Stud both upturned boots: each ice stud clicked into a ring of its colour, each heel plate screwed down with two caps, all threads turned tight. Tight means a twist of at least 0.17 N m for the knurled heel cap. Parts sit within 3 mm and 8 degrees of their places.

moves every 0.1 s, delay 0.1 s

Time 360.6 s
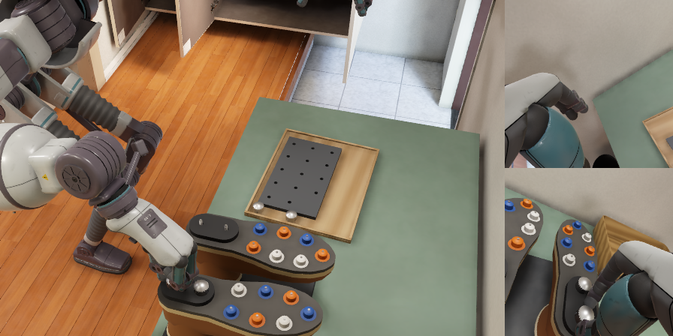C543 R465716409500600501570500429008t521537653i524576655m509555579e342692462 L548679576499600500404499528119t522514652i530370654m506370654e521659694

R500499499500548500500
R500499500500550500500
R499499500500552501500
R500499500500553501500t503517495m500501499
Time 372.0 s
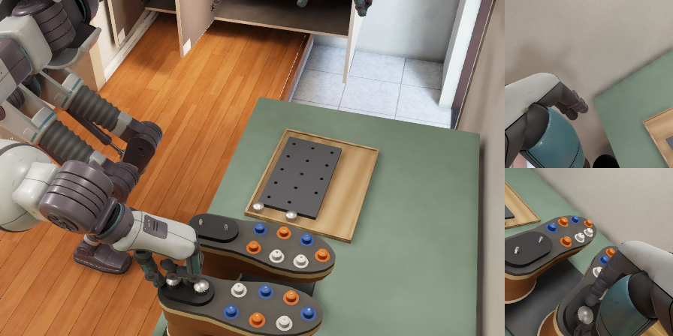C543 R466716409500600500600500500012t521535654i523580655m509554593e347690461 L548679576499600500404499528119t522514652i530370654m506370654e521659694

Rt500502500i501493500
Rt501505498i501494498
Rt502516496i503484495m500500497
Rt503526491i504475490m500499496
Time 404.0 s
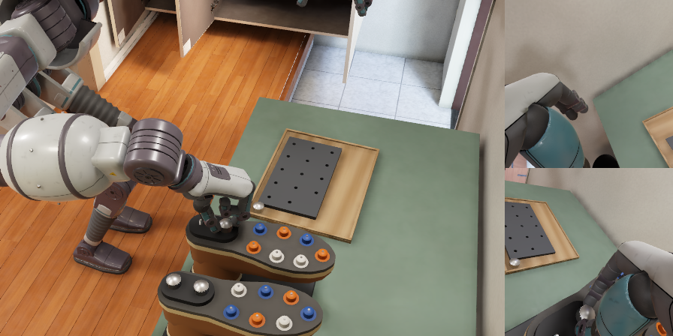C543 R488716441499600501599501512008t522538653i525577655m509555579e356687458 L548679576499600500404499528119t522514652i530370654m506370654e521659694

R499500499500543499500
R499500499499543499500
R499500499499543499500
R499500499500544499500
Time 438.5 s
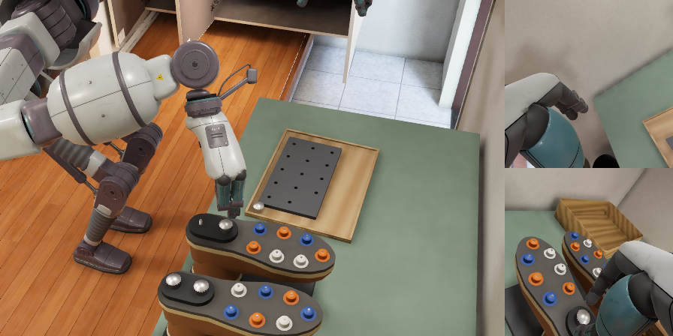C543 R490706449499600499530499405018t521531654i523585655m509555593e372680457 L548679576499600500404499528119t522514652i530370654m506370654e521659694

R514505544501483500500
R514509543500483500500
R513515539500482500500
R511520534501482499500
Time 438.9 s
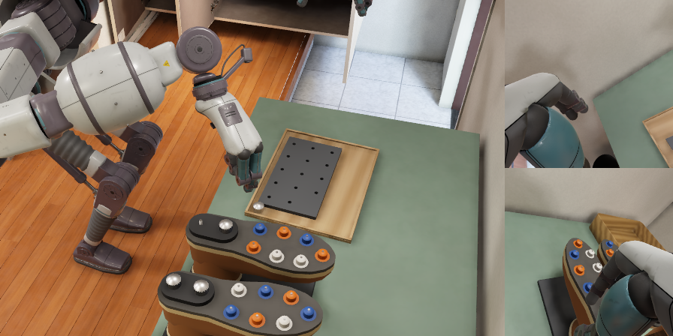C543 R496709467499600498553499415018t521531654i523585655m509555593e374680457 L548679576499600500404499528119t522514652i530370654m506370654e521659694

R509526528501483499500e495504500
R508531524501483500500e495503500
R508536522501482500500
R507541520501482500500
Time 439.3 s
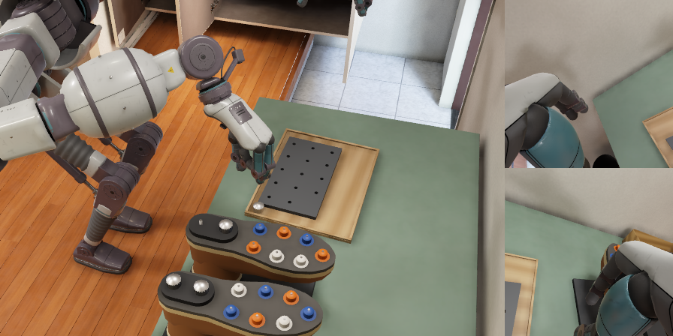C543 R500721479499600499573500431018t521531654i523585655m509555593e373682457 L548679576499600500404499528119t522514652i530370654m506370654e521659694

R506544519501482499500
R506543518501483499500
R506540517501484499500
R506535516501486500500
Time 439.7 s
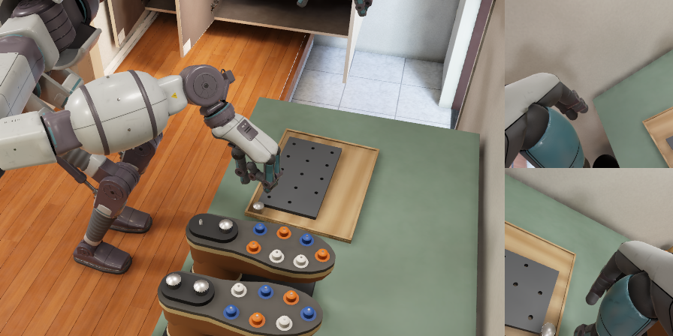C543 R503738487500600499588500452018t521531654i523585655m509555593e372686457 L548679576499600500404499528119t522514652i530370654m506370654e521659694

R504526511500490500500
R502517507500494499500
R500508503501497499500
hold
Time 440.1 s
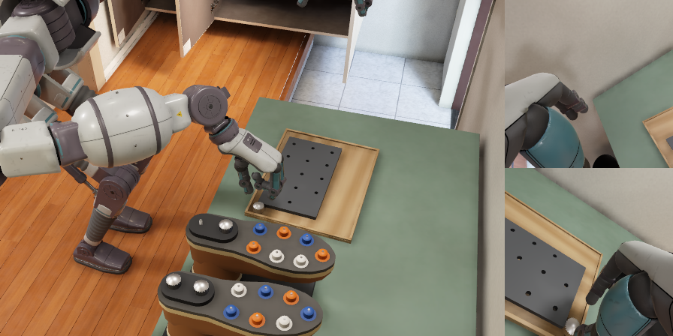C543 R505748492500600499593500464018t521531654i523585655m509555593e373688457 L548679576499600500404499528119t522514652i530370654m506370654e521659694

hold
R501500500500500500500
R501501500
R500506500
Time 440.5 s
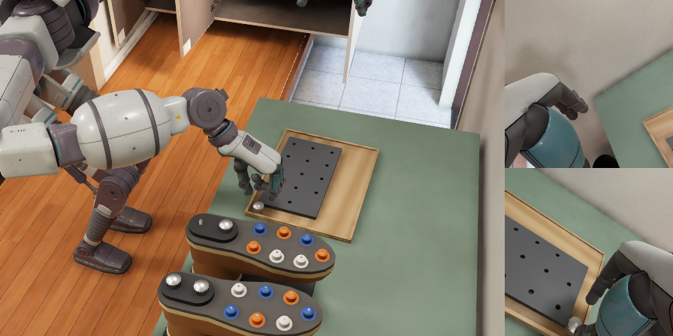C543 R505748492500600500594500465018t521531654i523585655m509555593e373688457 L548679576499600500404499528119t522514652i530370654m506370654e521659694

R499511499
R499514499e501499500
R500514499
R500512500
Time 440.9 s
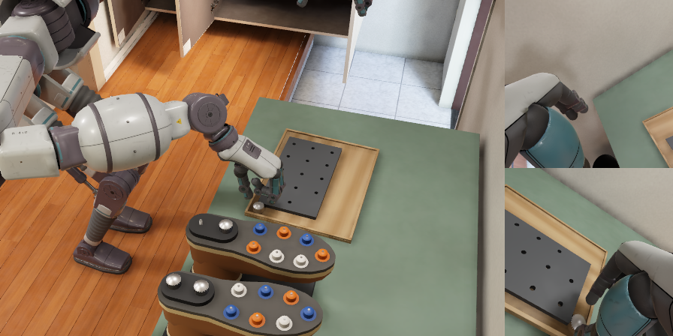C543 R504753491500600500594500465018t521531654i523585655m509555593e373688457 L548679576499600500404499528119t522514652i530370654m506370654e521659694

R499511500
R501506499
R503502499
R505500499
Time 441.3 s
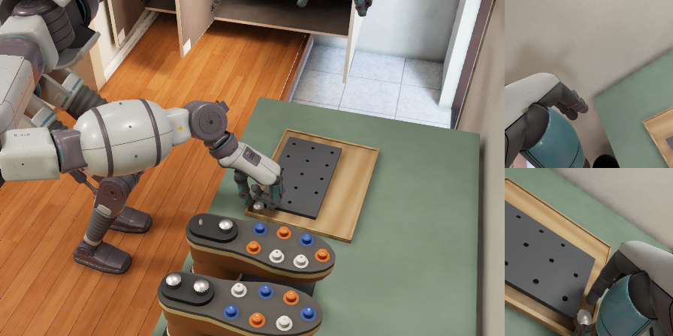C543 R505756491500600500594500465018t521531654i523585655m509555593e374688457 L548679576499600500404499528119t522514652i530370654m506370654e521659694

R506499498
R507500497
R508500497
R507500497
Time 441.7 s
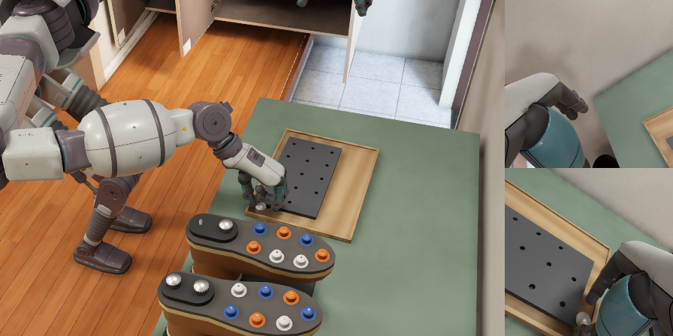C543 R507756490500600500593500465018t521531654i523585655m509555593e376688457 L548679576499600500404499528119t522514652i530370654m506370654e521659694

R506500497
R504500498
R503500499
R501501500
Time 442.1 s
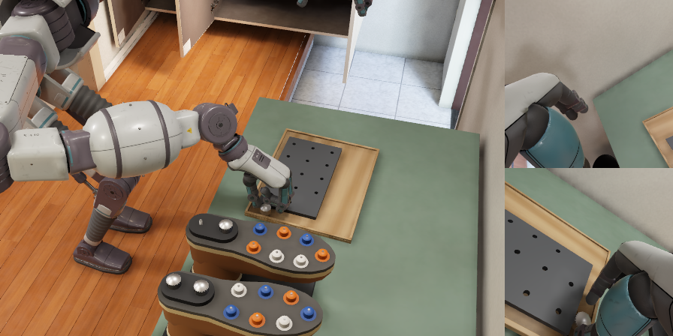C543 R510756489500600500594500465018t521531654i523585655m509555593e378688457 L548679576499600500404499528119t522514652i530370654m506370654e521659694

R499501500
R497502501
R497504501
R498505500
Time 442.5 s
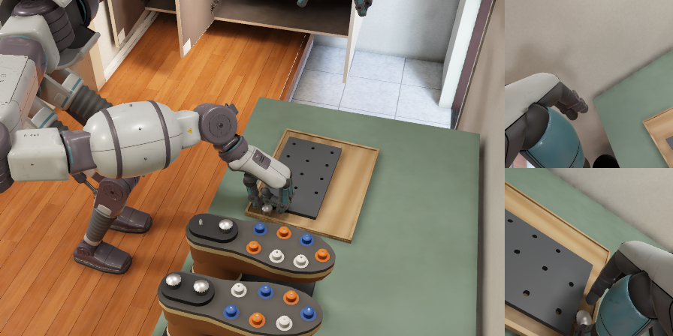C543 R509757489500600500594500465018t521531654i523585655m509555593e377688457 L548679576499600500404499528119t522514652i530370654m506370654e521659694

R499505500
hold
hold
hold
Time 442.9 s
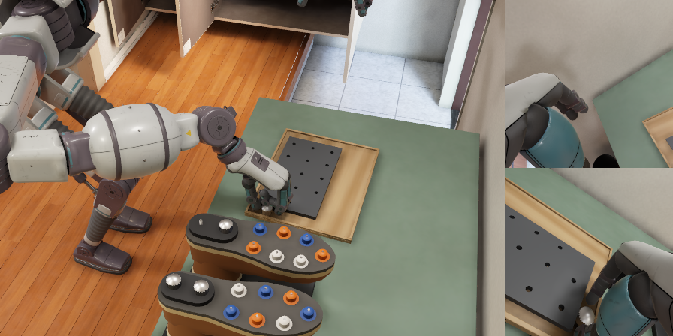C543 R509758489500600500594500465018t521531654i523585655m509555593e377689457 L548679576499600500404499528119t522514652i530370654m506370654e521659694

Rt500505500i500497500
R500501500t500506500i500496500
Rt500506500i500495500
Rt500506499i500495500
Rt500506499i500495500
Rt500502500i500495500
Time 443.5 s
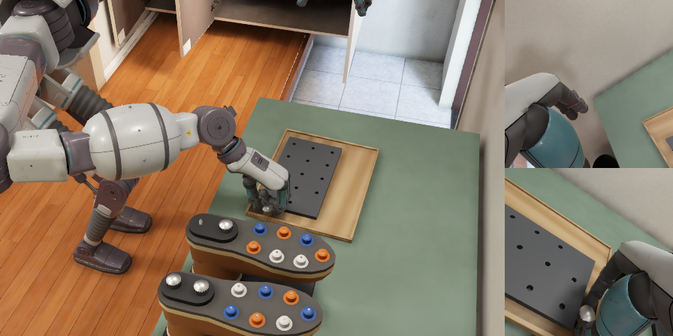C543 R509758490500600500594500465010t521537653i523580655m509555593e377689457 L548679576499600500404499528119t522514652i530370654m506370654e521659694

Rt501504499i501495499m500500499
Rt501510497i501491497m500499496
Rt502515496i502487496
Rm500500496
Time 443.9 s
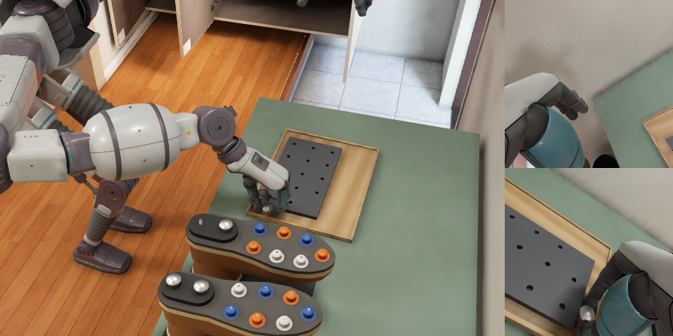C543 R509758490500600500594500465008t521538653i523578655m509554591e377689457 L548679576499600500404499528119t522514652i530370654m506370654e521659694

Rt502515496i502487496m500500496
Rm500500496
Rm500500496
hold
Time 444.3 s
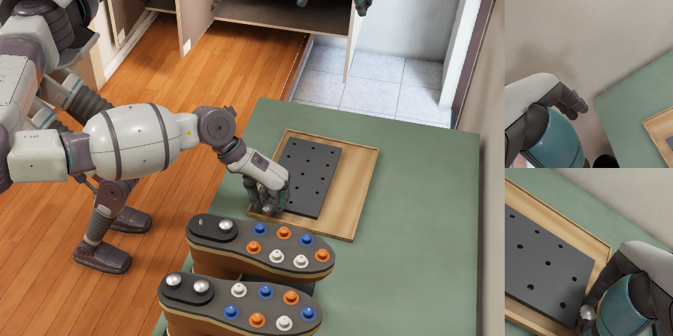C543 R509758490500600500594500465007t521539653i523578655m509554586e377689457 L548679576499600500404499528119t522514652i530370654m506370654e521659694

Rm500500496
hold
Rm500500496
hold
